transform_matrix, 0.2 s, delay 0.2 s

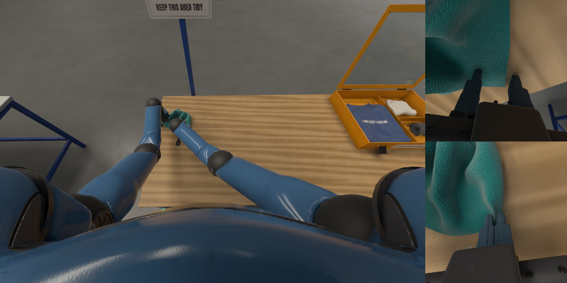R 618 172 24, 47 -2 -88, -4 -100 0, 4. L 689 331 17, 22 9 -97, -67 74 -9, 39. Base. Head 0 60. Camera 96 0 788, 50 0 -87, 0 -100 0
right matrix: 0.880 -0.036 0.474 0.618 -0.031 -0.999 -0.019 0.172 0.474 0.002 -0.880 0.024; gripper: 0.004
left matrix: -0.708 -0.669 0.225 0.689 -0.669 0.738 0.088 0.331 -0.225 -0.088 -0.970 0.017; gripper: 0.039
base: 0.000 0.000 0.000
head: 0.001 1.048

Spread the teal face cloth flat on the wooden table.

right matrix: 0.880 -0.035 0.473 0.618 -0.030 -0.999 -0.019 0.171 0.473 0.003 -0.881 0.023; gripper: 0.002
left matrix: -0.708 -0.670 0.224 0.692 -0.669 0.738 0.090 0.328 -0.226 -0.086 -0.970 0.015; gripper: 0.027
head: 0.003 1.046
